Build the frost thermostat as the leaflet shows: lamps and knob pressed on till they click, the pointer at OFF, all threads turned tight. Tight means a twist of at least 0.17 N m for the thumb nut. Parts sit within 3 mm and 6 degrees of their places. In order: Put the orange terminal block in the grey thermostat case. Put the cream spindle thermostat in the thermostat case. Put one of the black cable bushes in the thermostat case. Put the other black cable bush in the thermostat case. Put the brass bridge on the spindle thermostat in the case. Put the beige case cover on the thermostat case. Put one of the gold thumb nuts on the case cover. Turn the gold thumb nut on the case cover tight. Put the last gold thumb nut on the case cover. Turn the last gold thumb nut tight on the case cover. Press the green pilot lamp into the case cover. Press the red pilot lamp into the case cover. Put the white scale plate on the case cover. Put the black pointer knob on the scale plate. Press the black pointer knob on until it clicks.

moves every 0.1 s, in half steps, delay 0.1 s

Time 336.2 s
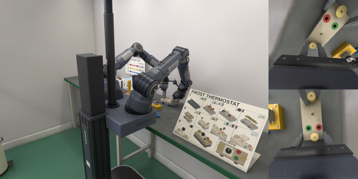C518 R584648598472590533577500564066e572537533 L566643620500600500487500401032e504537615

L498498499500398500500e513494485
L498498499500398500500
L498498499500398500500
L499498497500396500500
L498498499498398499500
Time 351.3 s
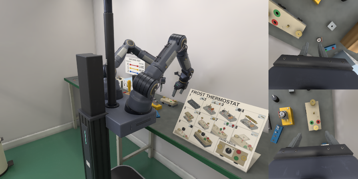C518 R588622587483593531581495559084e562514522 L552631633498599514404495526034e487531623

R522424437493510484500 L474494557518468497500
R521422436495512485500 L478494563518468497500
R521424436495512485500 L474494570517468494500
R521424438493510484500 L468500572516472493500
R521422438494510483500e451460453 L462512570515476495500
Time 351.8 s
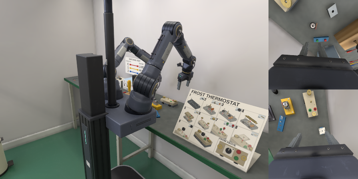C518 R594601570500596527585486551084e550499507 L545630651496596529400497495034e484528623

R522422437496512484500e453464450 L469522554511482497500
R521424438495512485500 L484528523506490497500
R522422437496512484500 L494524506504494498500
R521424436496510484500
R520428440497510485500
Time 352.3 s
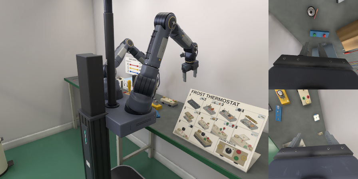C518 R600580553518596523587474542084e538490490 L540636659495594533401500485034e485530624

R521430443497510485500
R515444453497508489500
R509462468498506492500
R504478484
hold
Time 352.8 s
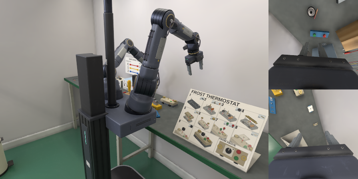C518 R604567542528594520587466537084e534489478 L540636659495594534401500485034e485530624

hold
hold
hold
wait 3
R497498498 L497516498
L494534499502500501500
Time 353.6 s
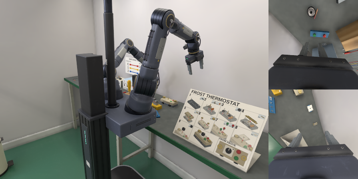C518 R604567542528594519587467537084e534489478 L540637659495594534401500485034e485531625

L494548499
R498500499 L498554499e515540513
L498544499e510532510
L497530498
L498512499
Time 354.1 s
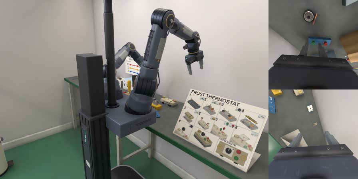C518 R604567542528594519587467537084e534489478 L540650659495594534401500485034e489539627

hold
L498498499
L498498499500500500492
hold
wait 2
L498498499500500500492
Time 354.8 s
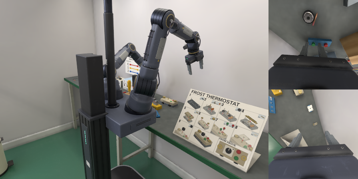C518 R604567542528594519587467537084e534489478 L540650659495594534401500485026e489539627

hold
L499498497500500500492
hold
L498498499501500498494
hold
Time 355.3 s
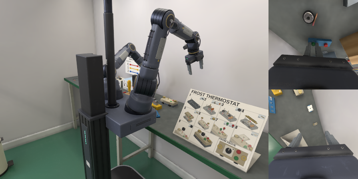C518 R604567542528594519587467537084e534489478 L540650659495594534401500485013e489539627

L498498499500500500500
hold
hold
hold
L498482499
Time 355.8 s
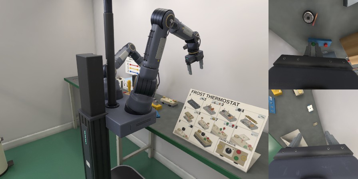C518 R604567542528594519587467537084e534489478 L540650659495594534401500485013e489539627

L499464497
L501442494
L505430487
L520436465500504500500
L535454439500506500500
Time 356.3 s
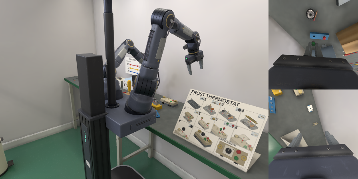C518 R604567542528594519587467537084e534489478 L542636655496594534401500487013e486529623

L546468423500508500500
L548478419500508500500
L549486418500508500500e537500475
L550490416500508500500e540504474
L550494416500508500500e544506472
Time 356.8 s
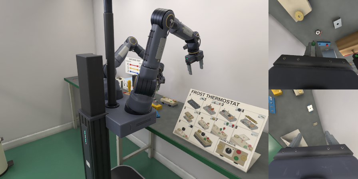C518 R604567542528594519587467537084e534489478 L555630633498594535400500494013e495526615

L550496416500508500500
L551496414500508500500
L550492416500508500500
L551490414498508499500
L549492418498508499500
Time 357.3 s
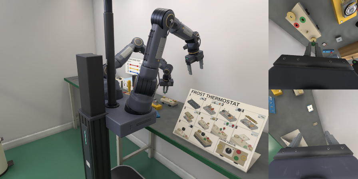C518 R604567542528594519587467537084e534488478 L570629610501594535400500502013e507528605

L541508429500508500500
L535522439500508500500
L520528465500506500500
L507526488500504500500
L498516499
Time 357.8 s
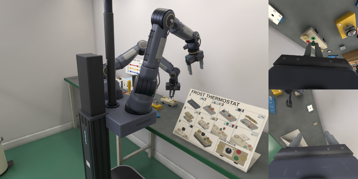C518 R604567542528594520587467537084e534488478 L578634597502594535400499508013e516533598

hold
hold
hold
hold
L499506513
L499514525501500498500
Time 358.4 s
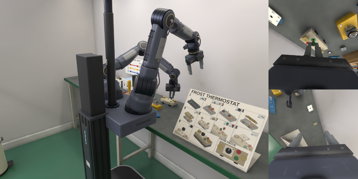C518 R604567542528594520587467537084e534488478 L578635598502594535400499508013e516534598

L498522520
L498526508e504522509
L499520502
L498510499
L498504499
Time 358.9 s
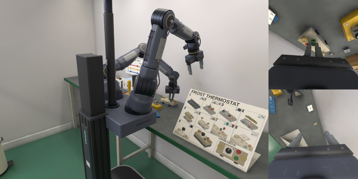C518 R604567542528594520587467537084e534489478 L578641601503594535400500508013e517538600

L497504498
L497504501
hold
hold
hold
L498504499
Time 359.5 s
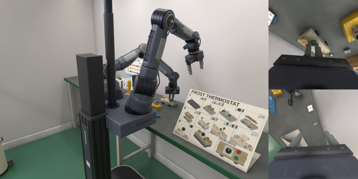C518 R604567542528594520587467537084e534489478 L578642601503594535400500508013e517539600

L498512499
L498516499
L498518499
L497524501
L497530501
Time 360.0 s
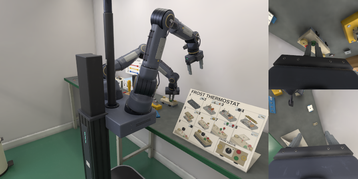C518 R604567542528594520587467537084e534489478 L578643601503593536400500508013e518540599

L498530499
L498526499
L498516499
L498506499
L498496499
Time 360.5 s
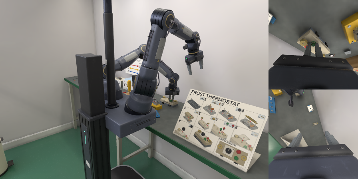C518 R604567542528594519587467537084e534489478 L578644601503593536400500508013e518540599

L498488499
L498486499
hold
hold
hold
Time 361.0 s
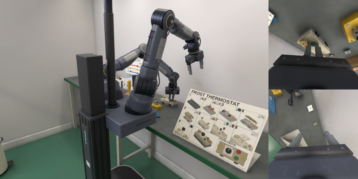C518 R604567542528594520587467537084e534489478 L578642601503594534400500508013e517539600

L497500501
L497504501500500500510
L498504499500500500506
hold
hold
R499498502500502500500 L497496501
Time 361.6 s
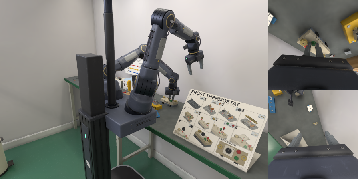C518 R604567542528594520587467537084e534489478 L578643601503594534400500508020e517539600

R507498508502512504500 L498480499
R516500516508524509500 L495462501500498500500
R527502525513540517500e513504563 L478452510495480497500
R537504533516556521497 L457450524490458494504
R535510539517562523500 L443466534487440495500
